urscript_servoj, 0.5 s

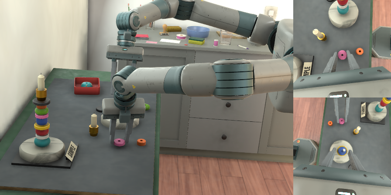R joints 103 10 -101 73 -64 65 -31, 681 104 127, 0 39 -92, 100 -1 0, 53. L joints 106 53 -118 93 116 -57 135, 658 306 38, 11 -37 -92, -96 -27 0, 37. Torso joints 625. Camera 488 1752 743, 6 -93 -36, -99 -8 6
servoj([1.7937, 0.1698, -1.7663, 1.2818, -1.1157, 1.1312, -0.5361]) # right
rq_move(149) # right
servoj([1.8532, 0.9302, -2.0595, 1.6187, 2.0166, -1.0033, 2.3567]) # left
rq_move(180) # left
set_torso([0.625])

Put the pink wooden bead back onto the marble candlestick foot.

servoj([1.7943, 0.4213, -1.8204, 1.6052, -1.1875, 1.0467, -0.4831]) # right
rq_move(143) # right
servoj([1.9934, 0.8507, -2.0044, 1.6202, 2.0834, -1.1283, 2.4730]) # left
rq_move(192) # left
